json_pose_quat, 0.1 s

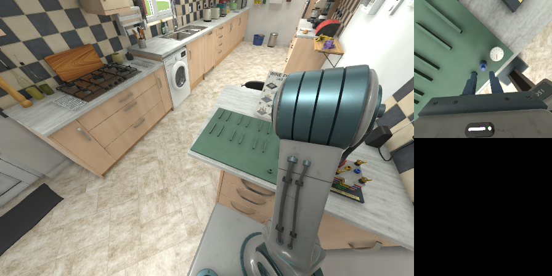R 426 -19 95, 0 0 -100, -73 -68 0, 28. Base. Camera -6 183 669, 59 27 -76, 42 -91 0
{"arm": {"position": [0.426, -0.019, 0.095], "rotation": [0.001, 0.917, -0.398, 0.002], "gripper": 0.028}, "base": [0.000, 0.000, 0.000]}

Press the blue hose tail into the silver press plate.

{"arm": {"rotation": [0.000, 0.918, -0.397, 0.001]}}
